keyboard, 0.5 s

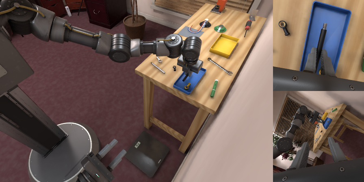R -91 576 190, 67 -1 74, 51 73 -45, 45. L 250 629 599, 17 96 22, 79 0 -62, 11. Camera 683, -4 79 61, 100 5 0

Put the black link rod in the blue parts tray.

L> f24 w1 k3 j3 x11
